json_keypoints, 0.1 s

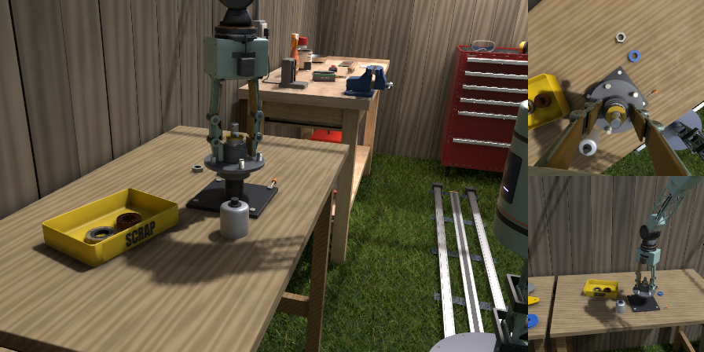R 768 258 130, 0 0 -100, -72 -69 0, 69. Base. Camera 423 1234 460, 25 -90 -36, -96 -28 3
{"arm": {"points": [768.0, 257.5, 249.6, 800.1, 288.3, 129.7, 736.4, 226.8, 129.5]}, "base": [0.0, 0.0, 0.000]}

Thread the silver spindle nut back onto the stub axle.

{"arm": {"points": [768.1, 257.5, 256.6, 800.1, 288.3, 136.7, 736.4, 226.8, 136.5]}, "base": [0.0, -0.2, 0.000]}
